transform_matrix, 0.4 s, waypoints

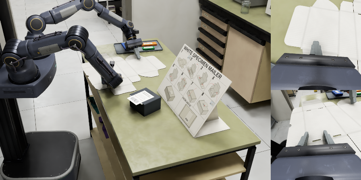R 497 -1 837, -18 88 -43, 98 20 0, 53. L 679 264 839, 32 -62 -72, -89 -45 0, 0. Base. Camera 613 -1577 1740, 2 85 -53, 100 -3 0
right matrix: -0.088 0.979 -0.183 0.497 0.419 0.203 0.885 -0.001 0.904 0.001 -0.428 0.837; gripper: 0.053
left matrix: 0.321 -0.892 0.319 0.679 -0.641 -0.452 -0.621 0.264 0.698 -0.005 -0.716 0.839; gripper: 0.000
base: 0.000 0.000 0.000

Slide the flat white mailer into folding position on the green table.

right matrix: -0.070 0.986 -0.150 0.455 0.432 0.165 0.887 -0.013 0.899 -0.003 -0.438 0.831
left matrix: 0.295 -0.912 0.286 0.647 -0.654 -0.410 -0.635 0.244 0.696 0.000 -0.718 0.833
